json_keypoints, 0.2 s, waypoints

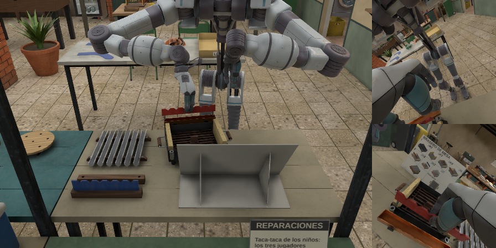R 472 -108 179, 1 0 -100, 94 34 1, 0, tips 21 47 153, 28 68 155, 7 67 154. L 386 85 288, 0 2 -100, 95 31 1, 35, tips 21 -30 153, 30 -86 155, 5 -86 155. Base. Camera 1774 147 892, -84 -17 -52, -19 98 -2
{"right": {"points": [470.7, -108.4, 299.1, 462.5, -111.3, 179.1, 481.3, -104.5, 179.3], "thumb": [21.1, 47.2, 152.6], "index": [28.2, 67.5, 154.6], "middle": [6.6, 67.4, 154.5]}, "left": {"points": [386.3, 82.6, 407.8, 412.7, 93.9, 288.1, 360.1, 76.7, 287.6], "thumb": [21.4, -29.9, 152.9], "index": [30.0, -85.6, 154.5], "middle": [5.4, -85.7, 154.6]}, "base": [0.0, 0.0, 0.000]}

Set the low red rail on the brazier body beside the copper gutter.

{"right": {"points": [464.4, -103.3, 293.1, 455.4, -106.3, 173.1, 474.5, -99.5, 173.2], "thumb": [23.1, 73.2, 141.7], "index": [28.9, 49.0, 146.8], "middle": [6.9, 57.3, 149.4]}, "left": {"points": [386.2, 82.4, 407.5, 412.5, 93.7, 287.8, 360.1, 76.5, 287.4], "thumb": [21.7, -29.3, 152.9], "index": [30.0, -85.7, 154.5], "middle": [5.5, -85.7, 154.6]}, "base": [-0.1, 0.1, 0.000]}
